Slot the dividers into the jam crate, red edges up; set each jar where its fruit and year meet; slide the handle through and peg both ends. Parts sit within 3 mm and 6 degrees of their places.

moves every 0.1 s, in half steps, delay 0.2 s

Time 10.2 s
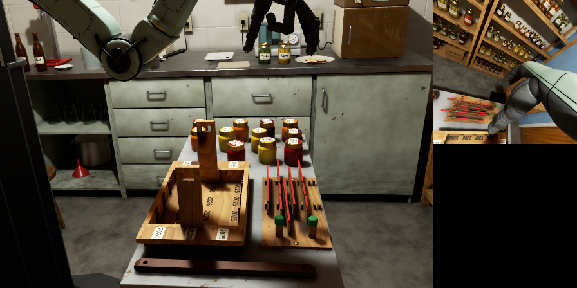C523 R534536468500600500591500459115t519487647i530625649m508626650r487549580e447542488

R501500444500496500500t500509501i500489500m500491500
R501500421500494500500t500510500i500490500m500490500
R503498406499494497500t500510500i500490500m500489500
R503498397499494497500t500510500i500490500m500489500
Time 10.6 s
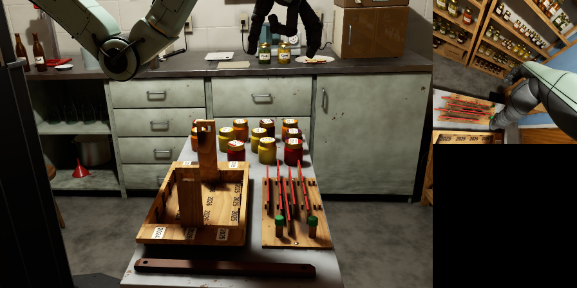C523 R534537459500600500592500461102t520495649i530614650m508618650r487549580e447541484

R504500395501492498500t500511500i500489500m500489500
R503500397501492498500t500511500i500490500m500489500
R502500399498494499500t500511500i500489500m500489500
R503498402498494499500t500510500i500489500m500489500
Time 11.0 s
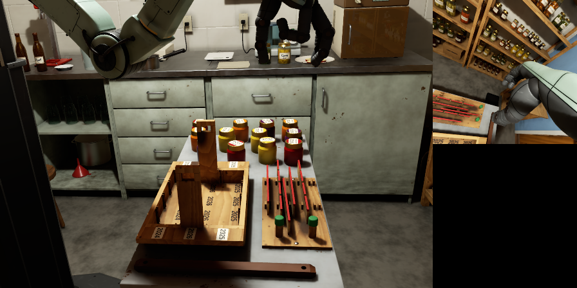C523 R535536436500600500594500466075t520508649i530601650m508604650r487549580e447537471

R502500415499494497500t500510500i500489500m500489500
R503500431499496497500t500509500i500489500m500489500
R505500453499496497500t500509500i500489500m500489500
R507498474499494497500t500510500i500489500m500489500
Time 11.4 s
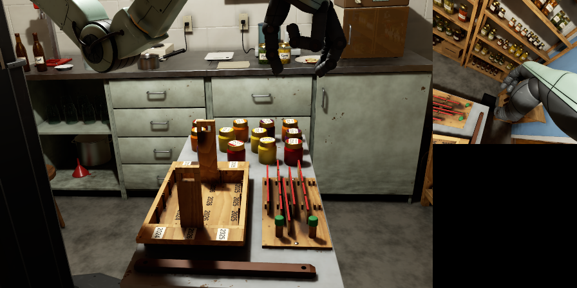C523 R535536416501600500596499471049t520521649i530587650m508590650r487549580e446531459

R510498507498494499500t500510500i500494500m500489500
R512500536498494499500t500511500i500494500m500495500
R516502568498494499500t500510500m500495500
R518500589498494499500t500502499i500496499m500497499
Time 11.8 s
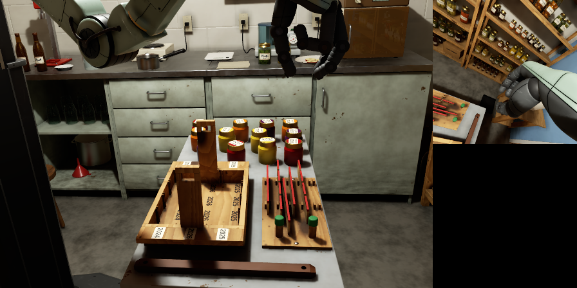C523 R537536413502600500597498475024t520532649i530575650m508576650r487549580e447527455

R520500599498494499500t501510497i499492498m500491498r500500497
R520500602501492498500t500502500i500499500m500498500r499500500
R520500602501492498500t500507498i500498499m500498499r500500499
R520500602502494501500t499495501i501504501m500503501r500500502
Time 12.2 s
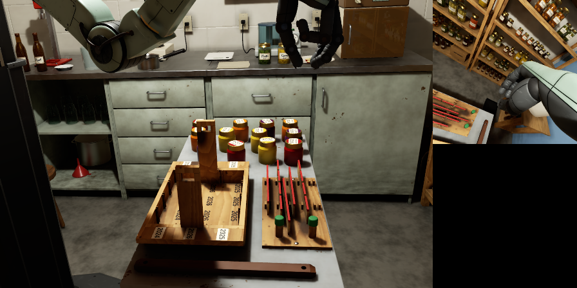C523 R542536435503600499598496481006t520543647i530568649m508569649r487549578e449533467

R520500602502492501500t500498500i501502500m500501500
R520498602501492498500t500497502m500502501r500500501
R520500602501492498500t500500501i500501500
R519502596500492500500
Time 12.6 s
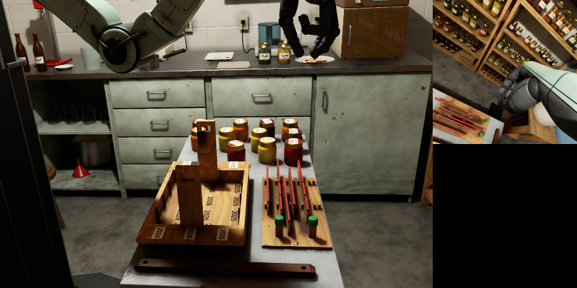C523 R546536455504600499599496486011t520541648i531571650m508571649r487548580e451535475

R516512581500494500500
R512526563
R508554536501498498500
R504580514
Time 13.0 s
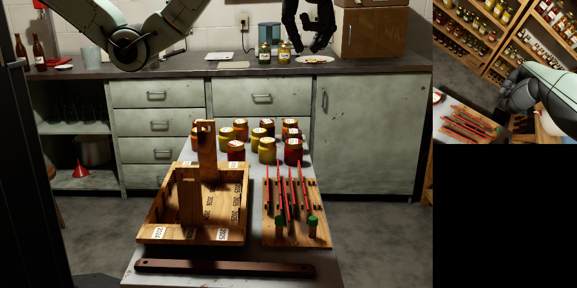C523 R550538475504600499599496490012t520541649i531572650m508572650r487548580e452536486

R499598502
R498604499
R500606500
R500604500500500500500
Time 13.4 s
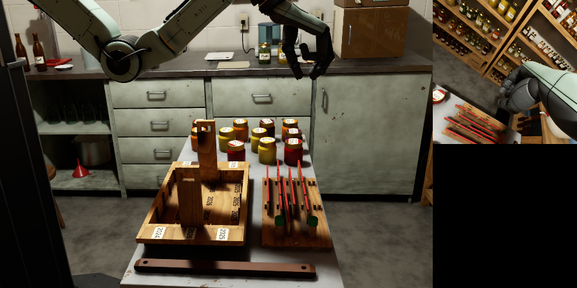C523 R551557478504600500600496491012t520541649i531572650m508572650r487548580e446543490

R500604500
R500604500
R498604499
R498604499
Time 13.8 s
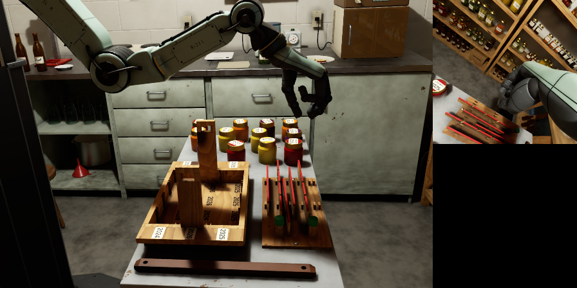C523 R551583478504600500600496491012t520541649i531572650m508572650r487548580e437551491

R500598500
R500592500
R500576500
R500558500
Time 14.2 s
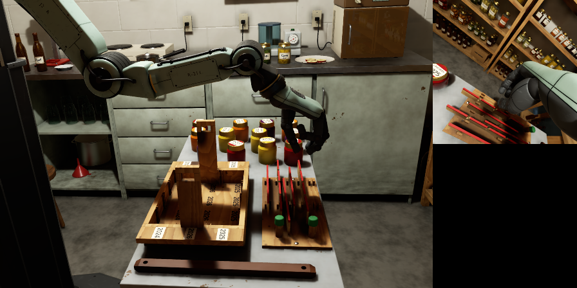C523 R551605478504600500600496491012t520541649i531572650m508572650r487548580e433553492

R500538500
R500524500
R500512500
hold
